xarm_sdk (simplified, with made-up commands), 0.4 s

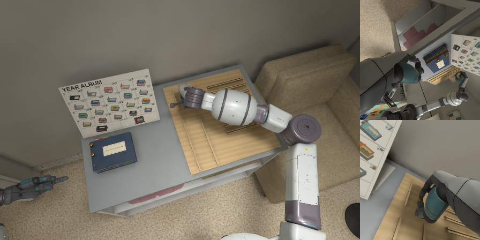R 913 -80 76, 1 0 -100, 99 -12 1, 4, tips 24 40 133, 27 73 136, 9 56 79. L 655 570 173, 1 -98 18, 0 18 98, 0, tips 44 -96 117, 40 -136 150, 8 -50 80. Base. Camera 341 113 1080, 42 -12 -90, -29 -96 0
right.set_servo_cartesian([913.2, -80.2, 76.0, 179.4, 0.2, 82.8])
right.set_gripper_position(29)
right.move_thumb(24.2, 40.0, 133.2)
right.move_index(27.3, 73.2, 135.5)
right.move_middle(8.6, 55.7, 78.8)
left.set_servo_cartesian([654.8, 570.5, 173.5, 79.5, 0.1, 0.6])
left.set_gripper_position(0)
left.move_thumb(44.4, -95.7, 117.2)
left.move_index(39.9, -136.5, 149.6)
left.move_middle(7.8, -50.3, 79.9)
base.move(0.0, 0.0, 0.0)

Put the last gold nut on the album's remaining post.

right.set_servo_cartesian([876.2, 14.8, 82.0, 179.4, -0.1, 93.0])
right.set_gripper_position(0)
right.move_thumb(24.4, 43.6, 131.7)
right.move_index(27.6, 70.1, 134.0)
right.move_middle(8.6, 55.1, 83.1)
left.set_servo_cartesian([654.1, 570.3, 173.4, 79.5, 0.1, 0.7])
left.move_thumb(44.6, -96.5, 117.0)
left.move_index(39.6, -136.1, 150.0)
left.move_middle(7.8, -50.3, 79.8)
base.move(0.0, -0.1, 0.0)
